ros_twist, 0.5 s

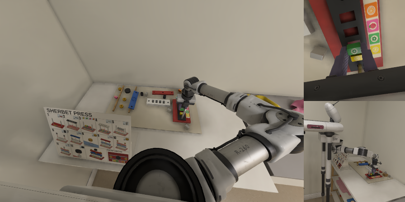R 706 -148 863, 0 0 -100, 1 -100 0, 26. Base. Head 7 50. Camera 246 9 1463, 64 8 -77, 12 -99 0

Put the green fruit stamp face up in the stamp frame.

twist: {linear: {x: -0.001, y: 0.000, z: -0.014}, angular: {x: 0.00, y: 0.00, z: 0.00}}
gripper: {position: 0.000}
cmd_vel: {linear: {x: 0.000, y: 0.000}, angular: {z: 0.000}}
head: {pan: 0.00, tilt: 0.00}
